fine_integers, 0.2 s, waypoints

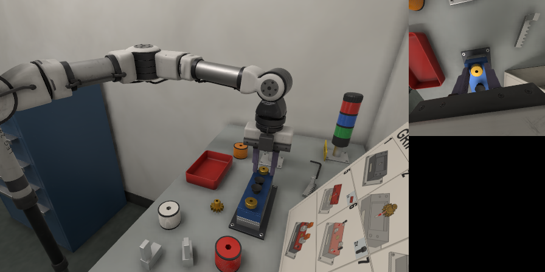R 825 -8 74, 0 0 -100, 86 -52 0, 33. Base. Camera 594 -459 409, 14 89 -44, 99 -17 -2
82470,-783,7411,-27330,-15427,-26,3324,0,0,0

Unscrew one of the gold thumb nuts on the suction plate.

82478,-786,7411,-30253,-8215,82,3324,5,1,0
